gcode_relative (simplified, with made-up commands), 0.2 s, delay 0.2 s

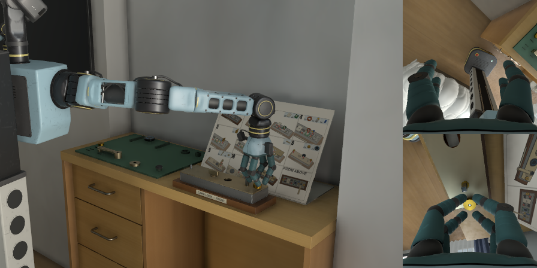R 231 -731 84, 0 0 -100, 89 -46 0, 9, tips 19 -13 131, 19 12 131, -19 12 131, -19 -12 131. L 299 300 257, 0 0 -100, 39 -92 0, 112, tips 19 66 131, 19 -66 131, -19 -66 131, -19 66 131. Base. Camera -1067 -1218 613, 85 44 -27, 46 -89 0

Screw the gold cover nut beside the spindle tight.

T1 G91 G1 X-0.8 Y-0.4 Z-0.1 A-0.1 B-0.2 C25.3 S9.2
